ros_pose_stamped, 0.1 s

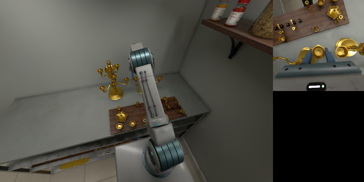R 628 -21 217, -33 7 -94, 21 98 0, 42. Base. Camera 0 131 784, 65 -16 -75, -24 -97 0
pose: {position: {x: 0.6278, y: -0.0207, z: 0.2173}, orientation: {x: -0.101, y: -0.980, z: -0.020, w: 0.173}}
gripper: {position: 0.0415}
base: {forward: 0.0000, left: 0.0000, turn_left: 0.000}

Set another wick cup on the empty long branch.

pose: {position: {x: 0.6137, y: -0.0182, z: 0.2117}, orientation: {x: -0.101, y: -0.980, z: -0.019, w: 0.173}}
gripper: {position: 0.0316}
